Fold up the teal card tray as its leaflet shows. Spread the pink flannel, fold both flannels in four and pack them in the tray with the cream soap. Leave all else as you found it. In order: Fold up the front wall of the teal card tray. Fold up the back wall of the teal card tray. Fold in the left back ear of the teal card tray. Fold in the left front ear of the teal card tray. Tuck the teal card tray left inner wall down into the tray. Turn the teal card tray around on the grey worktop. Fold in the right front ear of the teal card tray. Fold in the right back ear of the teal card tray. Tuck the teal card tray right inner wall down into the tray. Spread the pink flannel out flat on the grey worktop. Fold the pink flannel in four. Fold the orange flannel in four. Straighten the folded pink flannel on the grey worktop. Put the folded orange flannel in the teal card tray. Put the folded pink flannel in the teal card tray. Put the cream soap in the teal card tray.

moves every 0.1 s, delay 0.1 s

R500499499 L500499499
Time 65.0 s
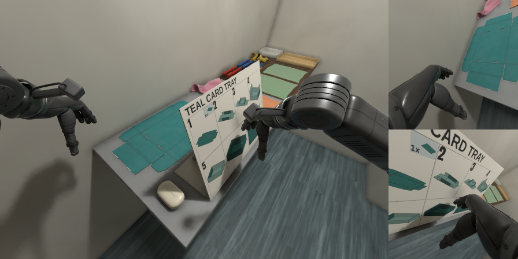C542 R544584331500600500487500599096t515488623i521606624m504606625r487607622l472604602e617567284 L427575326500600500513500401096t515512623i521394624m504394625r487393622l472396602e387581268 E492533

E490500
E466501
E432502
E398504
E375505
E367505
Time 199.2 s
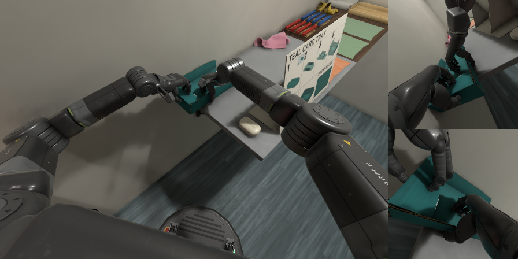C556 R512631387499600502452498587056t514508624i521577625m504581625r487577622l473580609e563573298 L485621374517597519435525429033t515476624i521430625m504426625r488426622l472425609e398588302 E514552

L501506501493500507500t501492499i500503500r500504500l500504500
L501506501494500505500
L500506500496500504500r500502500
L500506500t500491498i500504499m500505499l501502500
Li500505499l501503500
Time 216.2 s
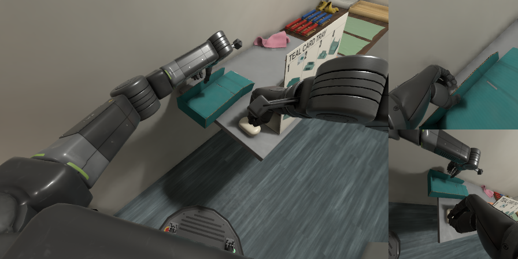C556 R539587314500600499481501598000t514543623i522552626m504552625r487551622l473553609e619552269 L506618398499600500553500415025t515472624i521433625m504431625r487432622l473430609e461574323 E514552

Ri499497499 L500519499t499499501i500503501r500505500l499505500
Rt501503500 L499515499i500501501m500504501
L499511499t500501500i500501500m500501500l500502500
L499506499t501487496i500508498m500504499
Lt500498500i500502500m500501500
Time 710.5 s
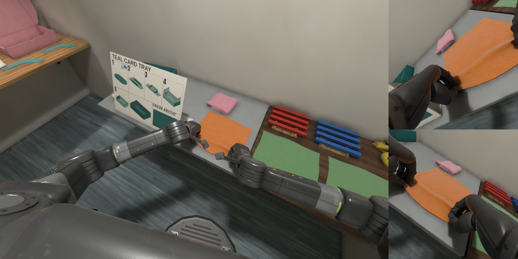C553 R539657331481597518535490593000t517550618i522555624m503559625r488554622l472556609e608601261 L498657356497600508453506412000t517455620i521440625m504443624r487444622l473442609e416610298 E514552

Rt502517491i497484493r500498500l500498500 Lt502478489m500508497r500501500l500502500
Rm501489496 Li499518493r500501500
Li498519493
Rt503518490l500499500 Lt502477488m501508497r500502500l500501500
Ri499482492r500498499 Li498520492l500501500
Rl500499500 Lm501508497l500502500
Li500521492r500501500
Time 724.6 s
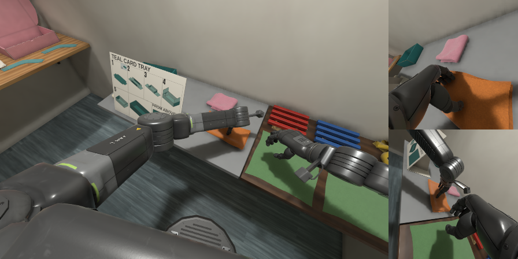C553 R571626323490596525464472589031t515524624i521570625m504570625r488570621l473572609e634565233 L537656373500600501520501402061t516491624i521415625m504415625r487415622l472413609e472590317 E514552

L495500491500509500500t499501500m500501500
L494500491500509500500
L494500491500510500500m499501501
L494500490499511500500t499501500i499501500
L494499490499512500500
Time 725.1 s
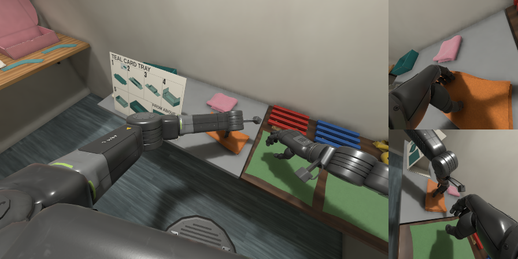C553 R571626324490596525464472589031t515524624i521570625m504570625r488570621l473572609e635565233 L535656369500600502504502400061t515491624i521415625m504415625r487415622l472413609e463592318 E514552

L495499490500513500500t498501500
L495500490500514500500
L495500490500515499500t499501500
L494500490500514499500
L496500493500509500500
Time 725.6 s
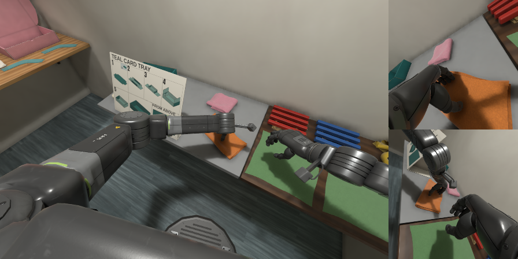C553 R571626324490596525464472589031t515524624i521570625m504570625r488570621l473572609e635565233 L534656364500600501482502402061t514491624i520415625m504415625r487415622l472413609e454592320 E514552

Li501500500
Lt500501500
hold
hold
L497499496500506499500t501501500m501500500
L496499493500512499500
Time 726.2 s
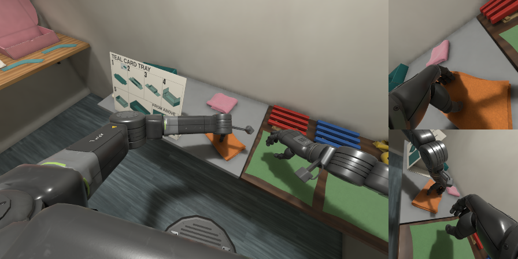C553 R571626324490596525464472589031t515524624i521570625m504570625r488570621l473572609e635565233 L533656363500600501476501403061t514491624i521415625m504415625r487415622l472413609e451592320 E514552

L494500491500516500500
L494500490500516500500
L494500490500515500500
L495500491500515500500
L495499491500515500500m500499500
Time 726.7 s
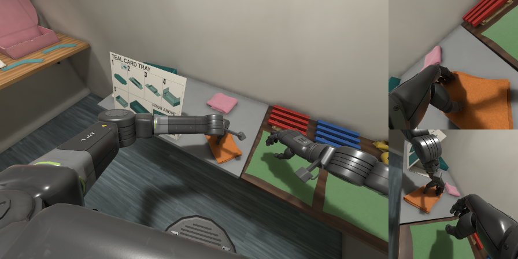C553 R571626324490596525464472589031t515524624i521570625m504570625r488570621l473572609e635565233 L531657359500600502453502412061t515491624i521415625m505415625r487415622l472413609e443591321 E514552

L495499492500516500500m499499500
L494500491499516500500t499501500i499501501
L494500491499517500500
L494500491500517500500e488489504
L494499491500517499500i500501500m500501500
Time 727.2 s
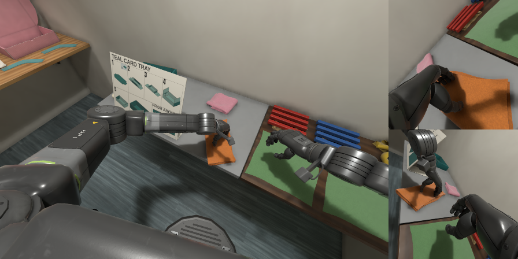C553 R571626324490596525464472589031t515524624i521570625m504570625r488570621l473572609e635565233 L529656355500600501431501428062t515491624i520415626m504414625r487415622l472413609e437589322 E514552

L494500492500516500500t500496500i500499499r500503500l500504500
L495500492499516500500t500491500i500501500m501502500
L495499493500515500500t501486499i500504500m501504500r500504500
L495500493500514500500t500491500r500503500l500502500
L496500494500512500500t500496500m500504500r500504500l500503500
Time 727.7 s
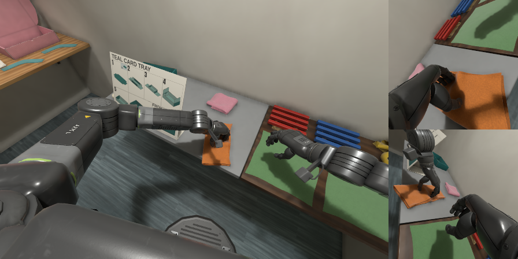C553 R571626323490596525464472589031t515524624i521570625m504570625r488570621l473572609e635564233 L527656351501600501414501449050t516482624i520417626m504417625r487419622l473417609e433583324 E514552

L496500495499510500500t500499500i501503500m500504500r500505500l500505500
L496499496499508500500t500501500m500504500r500505500l500505500
L496500496500507500500r500504500l500504500
L497500497500506500500m500503500r500503500l500503500
L497500497500505500500i500501499
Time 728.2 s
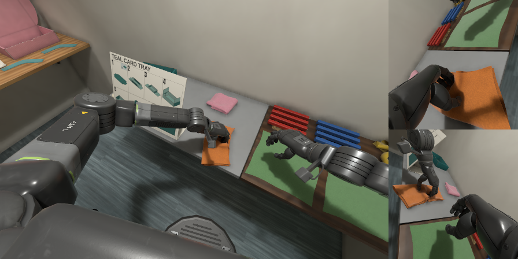C553 R571626323490596525464472589031t515524624i521570625m504570625r488570621l473572609e635564233 L526656349501600501407501463044t516479624i521420626m504422625r487425622l473423609e431580325 E514552

L498499497500504500500r500502500l500502500e501494502
L498500497500503500500i500501500
Lm500501500
L499500499500501500500r500501500l500501500
Lm500501500
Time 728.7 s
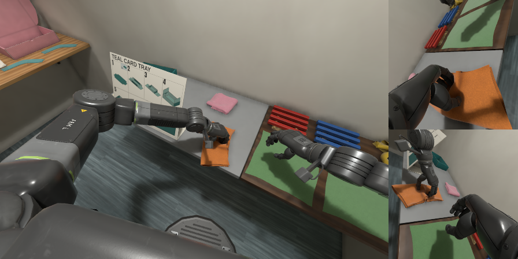C553 R571626324490596525464472589031t515524624i521570625m504570625r488570621l473572609e635565233 L525657349501600501405501468043t515480624i521421626m504423625r487427622l473425609e431578325 E514552

Li500501500
Lm500501500
hold
Ll500501500
L498499499
Lr500501500
Lm500501500
L499498499
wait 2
L499498500
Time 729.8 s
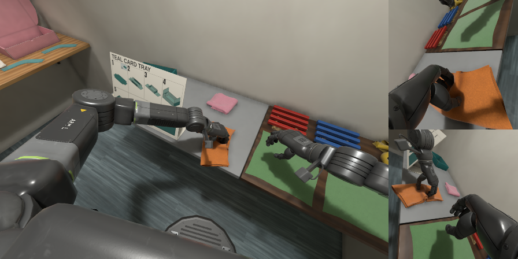C553 R571626324490596525464472589031t515524624i521570625m504570625r488570621l473572609e635565233 L525656348501600501405501468042t515480624i521422626m504425625r487429622l473427609e431578325 E514552

L499497500
L499495499
L499494499500499499500
L498492499500498498500
L497490499501497498500t500504500m500497500r500493500l500493500
L497488499501497498500t500510500i500495500m500492500r500488500l500491500
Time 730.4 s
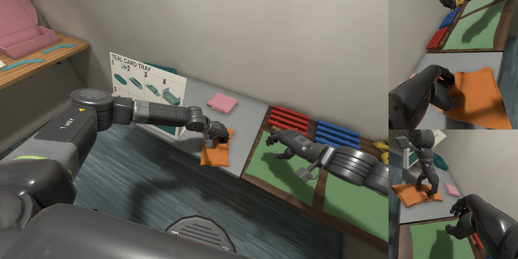C553 R571626323490596525464472589031t515524624i521570625m504570625r488570621l473572609e635565233 L525654348502600501406502467042t515480624i521422626m504425625r487429622l473427609e430577325 E514552

L497488498501496498500t500511500i500493500m500491500r500487500l500490500
L497488498501496498500l500494500
L497488498501496498500
L497489499501497498500l500497500
L498491498500498498500
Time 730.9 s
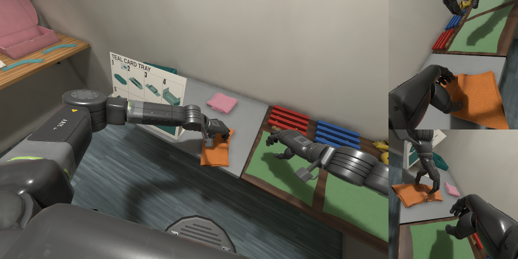C553 R571626324490596525464472589031t515524624i521570625m504570625r488570621l473572609e635565233 L524649348505600503408505461061t515491624i521415626m504416625r487415622l473415609e426577324 E514552

L498494498500499499500
hold
hold
hold
L498497496501498499500
L496495491502496497500
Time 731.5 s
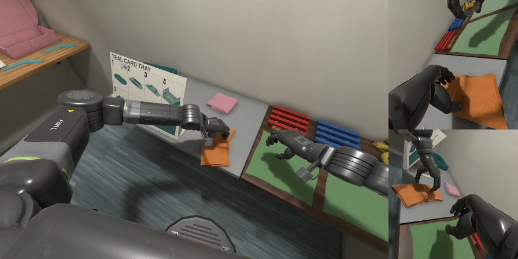C553 R571626324490596525464472589031t515524624i521570625m504570625r488570621l473572609e635565233 L524647348506600503409507459062t515492624i521415626m504416625r487415622l473413609e424577324 E514552

L494493485503493495500
L493492481504491494500
L493492480504490493500
L493492481505490493500e485520484
L494494482505489493500
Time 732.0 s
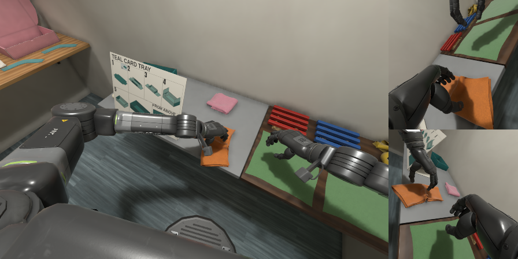C553 R571626324490596525464472589031t515524624i521570625m504570625r488570621l473572609e635565233 L522644341513599509415516450062t515492624i521415626m504416625r487415622l473413609e418584319 E514552

L495495483505489493500
L496497484504490493500
L496498486504490494500
L496500486505490494500
L496502485506490494500
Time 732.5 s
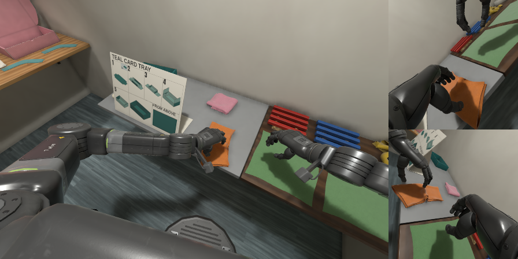C553 R571626324490596525464472589031t515524624i521570625m504570625r488570621l473572609e635565233 L520642334522596520428529437062t515492624i521415626m504416625r487415622l473413609e413595310 E514552

L496503486507491494500
L497504487507491495500
L498506487507490495500
L498507488507490495500e505521481
L498508489507490495500
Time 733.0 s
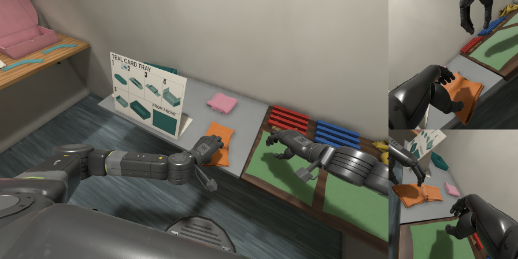C553 R571626324490596526464472589031t515524624i521570625m504570625r488570621l473572609e635565233 L519643328526590534442543431062t515492624i521415626m504416625r487415622l473413609e413607300 E514552

L498508490508491495500
L499509491507491495500
L500510493507491494500
L501510495508490495500
L502511496508490495500
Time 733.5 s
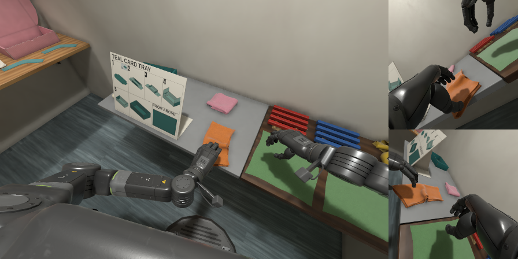C553 R571626324490596526464472589031t515524624i521570625m504570625r488570621l473572609e635565233 L519647324528583548458556428062t515492624i521415626m504416625r487415622l473413609e416616290 E514552

L502512498508491496500
L502514499509491496500
L503516500509491497500
L504516500509492496500e520511489
L503514501507493497500
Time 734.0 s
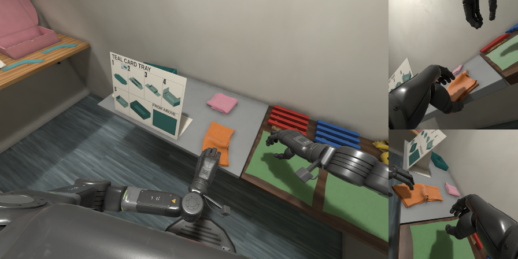C553 R571626324490596526464472589031t515524624i521570625m504570625r488570621l473572609e635565233 L520653324524573564473568432062t515492624i521415626m504416625r487415622l473413609e423624282 E514552

L502510501505495498500
L500506501503497499500
hold
hold
hold
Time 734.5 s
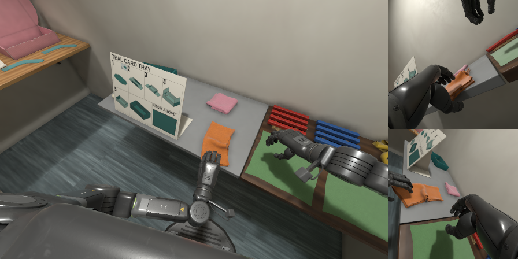C553 R571626324490596526464472589031t515524624i521570625m504570625r488570621l473572609e635565233 L521658324522567571481575436062t515492624i521415626m504416625r487415622l473413609e428626279 E514552

hold
hold
L499500501
hold
hold
L499499501
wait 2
L499501500
L499503500
L500505500
L500506500
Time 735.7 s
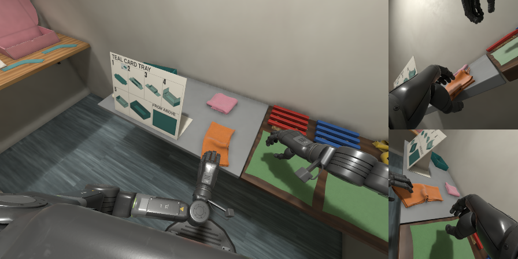C553 R571626324490596526464472589031t515524624i521570625m504570625r488570621l473572609e635565233 L521658325521567571481575436062t515492624i521415626m504416625r487415622l473413609e428626279 E514552

L500508500
L499508501
L499508501
L499507501
L500506500
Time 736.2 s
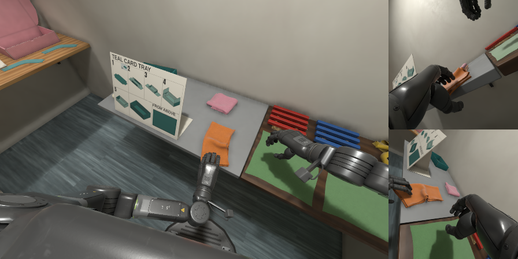C553 R571626324490596526464472589031t515524624i521570625m504570625r488570621l473572609e635565233 L521662325522567571481575436062t515492624i521415626m504416625r487415622l473413609e429627278 E514552

L500504500
hold
hold
hold
L498500500
L496500500500501500500
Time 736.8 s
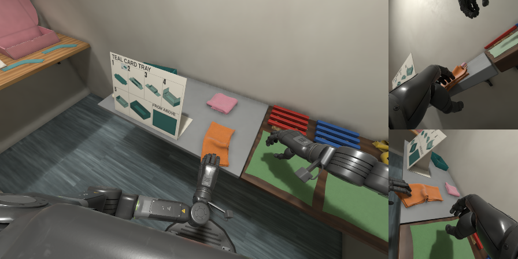C553 R571626324490596526464472589031t515524624i521570625m504570625r488570621l473572609e635565233 L521664325522567571481575436062t515492624i521415626m504415625r487415622l473413609e430627278 E514552

L494500499500502500500
L492499498500503500500i500501500
L492500498500504500500
L491500498500504500500
L492500498500504500500
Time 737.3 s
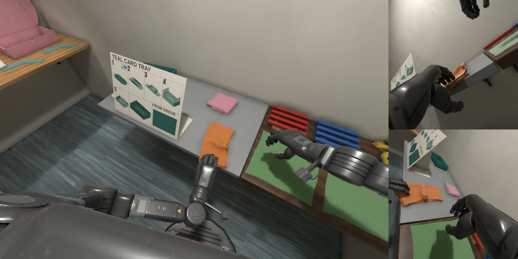C553 R571626324490596526464472589031t515524624i521570625m504570625r488570621l473572609e635565233 L519664324524567571478575437062t515492624i521415626m504415625r487415622l473413609e426626278 E514552

L492500498499504500500
L492499498499504500500
L492499498500503500500
L493500498500503500500
L495500499
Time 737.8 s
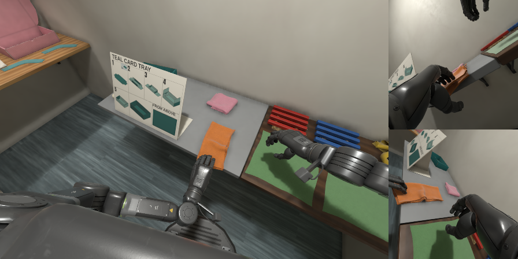C553 R571626324490596526464472589031t515524624i521570625m504570625r488570621l473572609e635565233 L515664323528567569474574438062t515492624i521415626m504415625r487415622l473413609e420624279 E514552

hold
L498499500
Li500501499
L499500500
hold
Li500500501
L500499501i500498501m500499500r500499500l500499500e501499504
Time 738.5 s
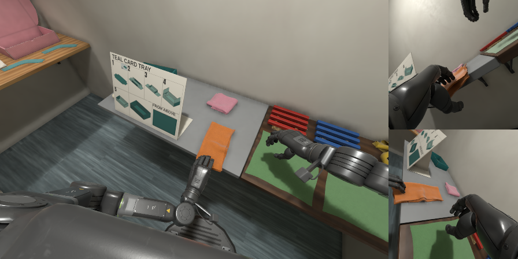C553 R571626324490596526464472589031t515524624i521570625m504570625r488570621l473572609e635565233 L514664322530567568473574439062t515492624i521416625m504415625r487415622l473413609e419623280 E514552

L500497503501500499500
L501496505t500501500i500498500m500498500r500498500l500498500
L502497505501500499500
L502497506m500499500
L502497506501501500500t500501500
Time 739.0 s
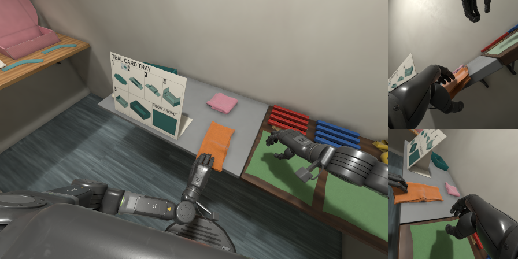C553 R571626324490596526464472589031t515524624i521570625m504570625r488570621l473572609e635565233 L515663324530566569474575440064t515492624i521413626m504413625r487413622l473410609e419623281 E514552

L502497507501501500500
L503498507
L503498507
L503499507501501499500
L503499508
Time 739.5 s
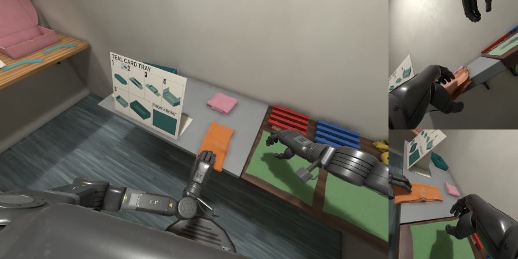C553 R571626324490596526464472589031t515524624i521570625m504570625r488570621l473572609e635565233 L517662327531565569473576441065t515493624i521413626m504413625r487413622l473410609e421622282 E514552

L503499508
L502498507t500498500r500502500l500503500
L500498503t500492500i500503500m500502500
L499498500t500497500i500502500l499500500
L498498498t500497500i500504500m500505500r500504500l500503500
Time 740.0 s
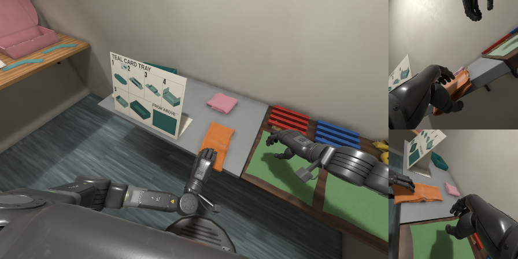C553 R571626324490596526464472589031t515524624i521570625m504570625r488570621l473572609e635565233 L518662329532564570473577442060t515489624i521414626m504414625r487414622l473413609e422622284 E514552

L498498498t500497500i500505500m500505500r500505500l500505500
L498498498m500505500r500505500l500505500
L499498498t500496500i500505500m500505500r500505500l500504500
L499498498t500496500i500505500m500505500r500505500l500504500
L498498498i500505500m500505500r500505500l500504500
